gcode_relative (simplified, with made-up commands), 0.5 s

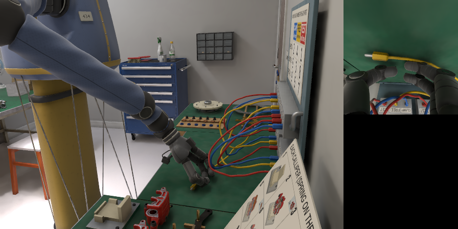R 780 -269 15, 64 11 -76, -15 99 1, 14, tips 0 -19 158, 15 17 160, -15 18 160. Base. Camera 1048 -1067 499, -42 86 -29, 90 43 -5

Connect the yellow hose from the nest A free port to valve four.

G91 G1 X-37.4 Y-6.0 Z0.3 A0.0 B0.0 C0.0 S13.9
